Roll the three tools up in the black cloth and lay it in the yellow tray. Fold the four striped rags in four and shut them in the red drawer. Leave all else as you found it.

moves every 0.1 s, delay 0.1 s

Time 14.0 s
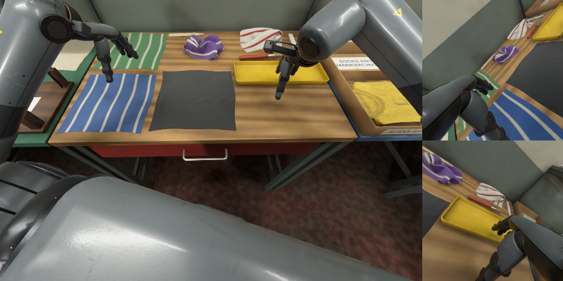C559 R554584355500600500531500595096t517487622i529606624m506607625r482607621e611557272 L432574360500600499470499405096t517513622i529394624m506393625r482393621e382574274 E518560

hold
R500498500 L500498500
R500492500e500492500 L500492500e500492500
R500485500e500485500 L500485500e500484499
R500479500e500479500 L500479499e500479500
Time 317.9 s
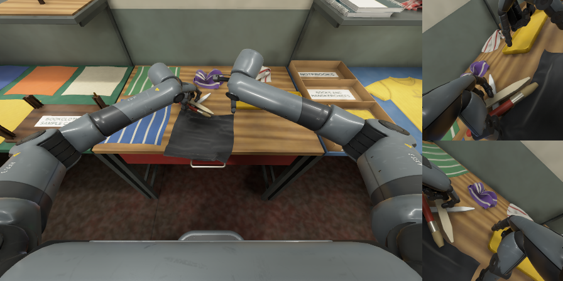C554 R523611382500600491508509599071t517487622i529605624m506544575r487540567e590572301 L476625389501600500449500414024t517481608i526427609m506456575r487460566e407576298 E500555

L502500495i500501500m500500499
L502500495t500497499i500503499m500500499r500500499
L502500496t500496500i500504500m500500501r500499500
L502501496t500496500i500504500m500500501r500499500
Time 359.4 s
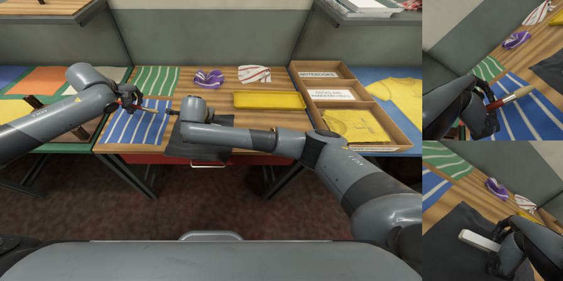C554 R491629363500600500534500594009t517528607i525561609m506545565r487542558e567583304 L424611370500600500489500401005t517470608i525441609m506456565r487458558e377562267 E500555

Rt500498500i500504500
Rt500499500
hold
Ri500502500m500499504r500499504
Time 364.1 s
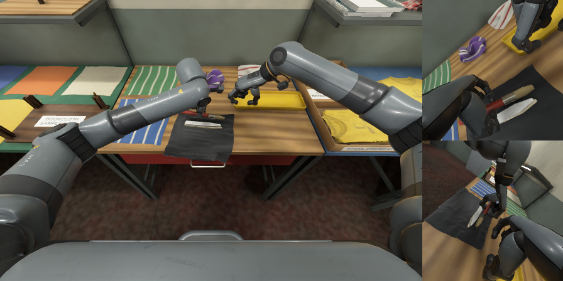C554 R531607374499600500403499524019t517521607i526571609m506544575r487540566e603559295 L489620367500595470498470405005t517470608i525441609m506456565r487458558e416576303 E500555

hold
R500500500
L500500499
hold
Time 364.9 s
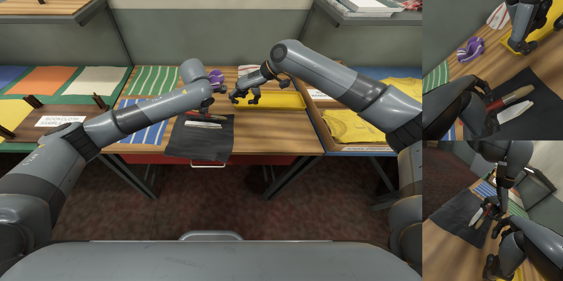C554 R532607374500600500402500521020t517521607i526571609m506544575r487540566e602559296 L491621367500595469498469405005t517470608i525441609m506456565r487458558e418577304 E500555

L499506500500499500500
L499507500
L500507500
L500507500
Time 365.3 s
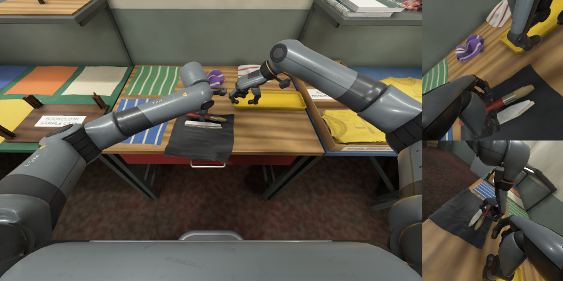C554 R532607374500600500402500521020t517521607i526571609m506544575r487540566e602559296 L491624367500595469499469405005t517470608i525441609m506456565r487458558e418578304 E500555

L499506500
L499505500
L499503500
hold
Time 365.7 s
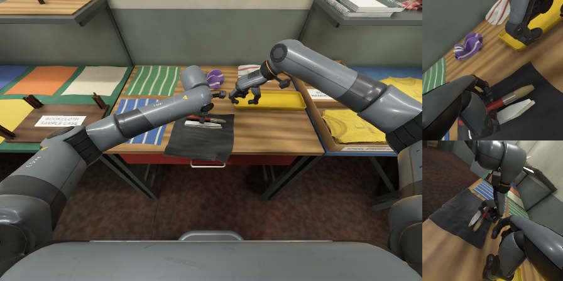C554 R532607374500600500402500521020t517521607i526571609m506544575r487540566e602559296 L490626368500595469499469405005t517470608i525441609m506456565r487458558e418579303 E500555

L500500500
hold
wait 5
L500500500
Lt500498499i500502499
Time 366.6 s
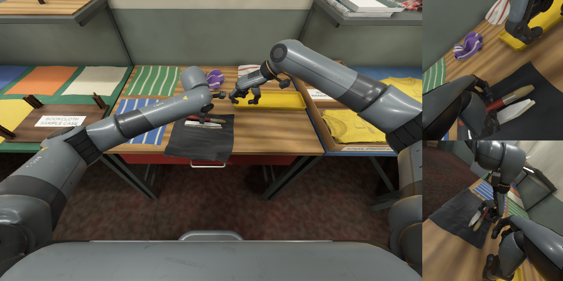C554 R532607374500600500402500521020t517521607i526571609m506544575r487540566e602559296 L490627368500595469499469405005t517470608i525441609m506456565r487458558e418579303 E500555

Lt500501500i500499500
hold
Lt500502500i500498500
Lt500502500i500498500
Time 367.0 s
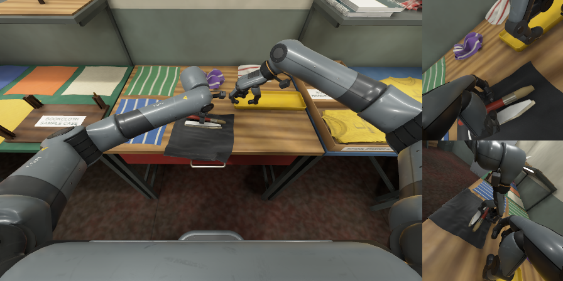C554 R532607374500600500402500521020t517521607i526571609m506544575r487540566e602559296 L490627368500595469499469405007t517471608i525440609m506456565r487458558e418579303 E500555

Li500499500
Lt500503500i500495500m500500504r500501503
Lt501501500m500500506r500501505
Lm500500506r500501506
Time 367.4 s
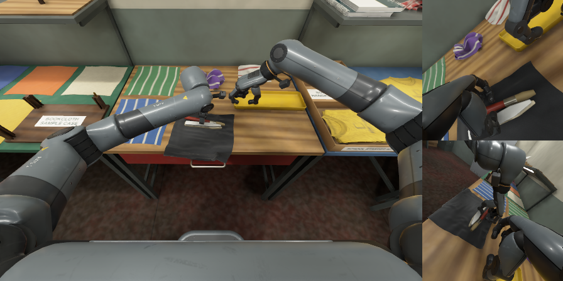C554 R532607374500600500402500521020t517521607i526571609m506544575r487540566e602559296 L490627368500595469499469405010t516473608i525437609m506456566r487459559e418579303 E500555

Lm500500505r500500505
Lm500500504
Lr500500502
hold
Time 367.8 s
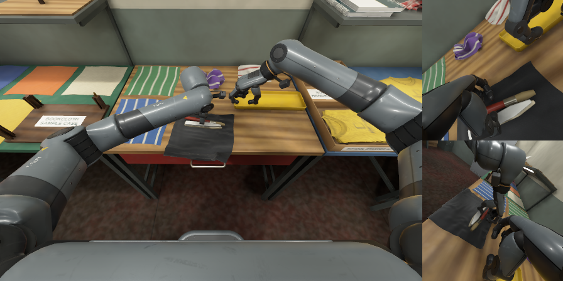C554 R532607374500600500402500521020t517521607i526571609m506544575r487540566e602559296 L490627368500595469499469405012t517474608i526434609m506456574r487459565e418579303 E500555

hold
L500498500
L500495500t500501500i500499500
L500491500
L500488500501500500500t500501500i500498500
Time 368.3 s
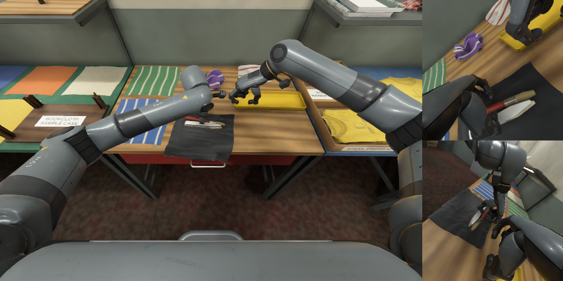C554 R532607374500600500402500521020t517521607i526571609m506544575r487540566e602559296 L490626368500595469499469405013t517474608i526434609m506456575r487460566e418578303 E500555

L499485501502502500500i500499500
L498483501503505500500t500501500i500499500
L494483503503509500500t500501500i500499500
L491485505504514500500t500502500
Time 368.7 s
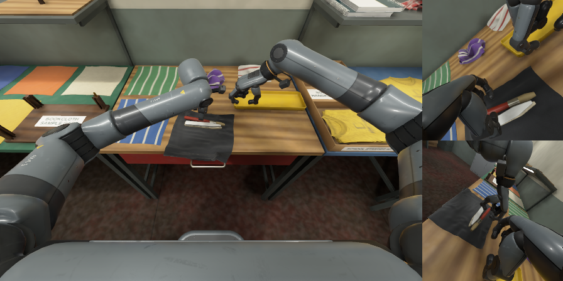C554 R532607374500600500402500521020t517521607i526571609m506544575r487540566e602559296 L490619368499596472496472404014t517475608i526432609m506456575r487460566e416576304 E500555

L490487506505516499500i500499500
L489489505504516499500i500499500e485491496
L489491505504516499500e485490496
L489492506504517498500t500501500i500499500
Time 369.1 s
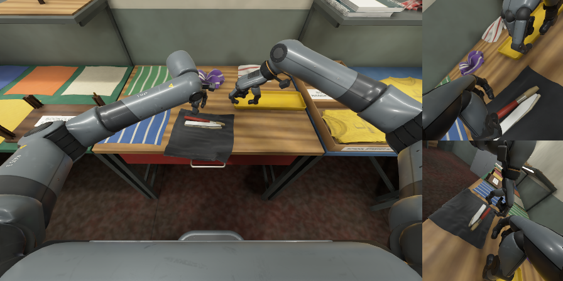C554 R532607374500600500402500521020t517521607i526571609m506544575r487540566e602559296 L486614371494598479474478406017t517477608i526431609m506456575r487460566e411573302 E500555

L489493506503517498500
L489493505503516498500t500501500i500499500
L489495505503516498500
L489496505503516498500t500501500i500499500
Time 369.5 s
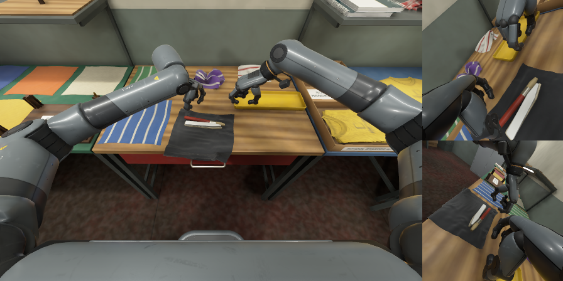C554 R532607374500600500402500521020t517521607i526571609m506544575r487540566e602559296 L480610374492599487447485416018t517478608i526430609m506456575r487460566e404570299 E500555

L490497505503516498500
L489497506503516498500i500499500
L489498506502517498500
L490498505502517498500t500501500
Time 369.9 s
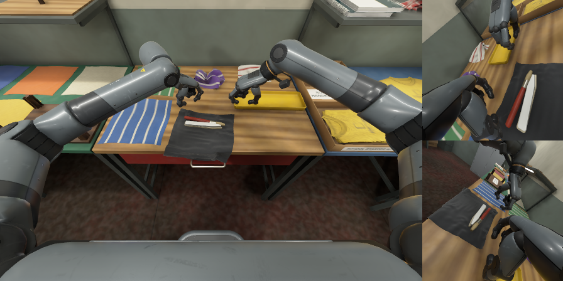C554 R532607374500600500402500521020t517521607i526571609m506544575r487540566e602559296 L476609376493599493430490429019t517478608i526429609m506456575r487460566e402569298 E500555

L490497505502516497500
L489498505501516497500
L489498506501517498500
L490498506501517498500i500499500
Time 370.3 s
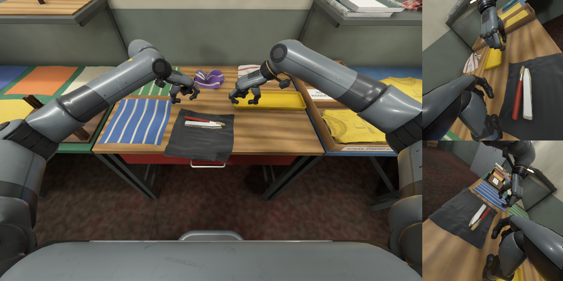C554 R532607374500600500402500521020t517521607i526571609m506544575r487540566e602559296 L472608379495600497414494449020t517479608i526429609m506456575r487460566e401568298 E500555

L490499506501517498500
L490499505501517498500
L491498505501516498500
L492499504500514499500
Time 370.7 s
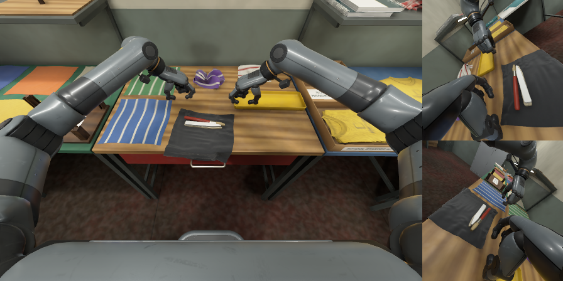C554 R532607374500600500402500521020t517521607i526571609m506544575r487540566e602559296 L467608381498600499404498473021t517479608i526428609m506456575r487460566e403567300 E500555

L493500503500511499500
L496500503500508499500
L498500501500504500500
L499500500
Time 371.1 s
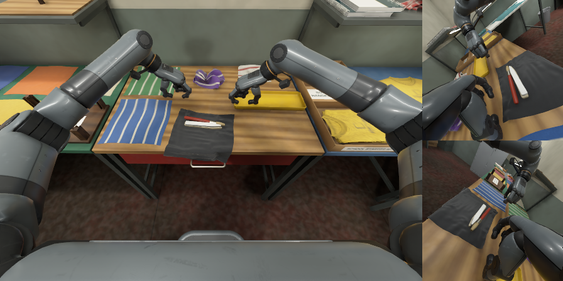C554 R532607374500600500402500521020t517521607i526571609m506544575r487540566e602559296 L464608383501600500400501490021t517479608i526428609m506456575r487460566e407566303 E500555

hold
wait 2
Lt500502503i500497505m500500504r500500501
Lt500511512i501486514m500495523r500502513
Lt500523515i502474514m500471543r500487540
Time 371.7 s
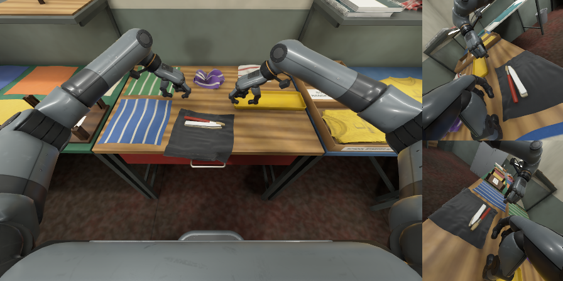C554 R532607374500600500402500521020t517521607i526571609m506544575r487540566e602559296 L464608383500600500400500491022t517480608i526427611m506456576r487460567e407566303 E500555

Lt500527510i502473507m500448542r497456552
Lt500521502m500449523r495440538
Li501494499m500468506r496453513
Lt500505499m500483500r498474499
